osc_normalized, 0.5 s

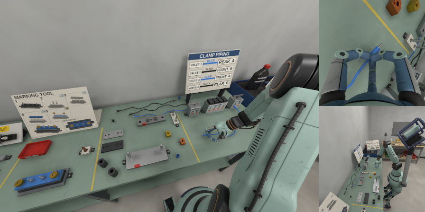R 316 -205 47, 23 50 -83, 96 3 29, 2, tips 0 -11 132, 5 3 128, -9 7 132. Base. Head -15 45. Camera 50 189 673, 68 -18 -71, -26 -97 0

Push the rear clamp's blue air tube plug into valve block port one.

[0.150, -0.260, 0.164, 0.017, -0.011, -0.559, 1.00, 0.000, 0.000, 0.000, 0.000, 0.000, 0.000, 0.000, 0.000, 0.000, 0.000, 0.000, 0.000, 0.000, 0.000]
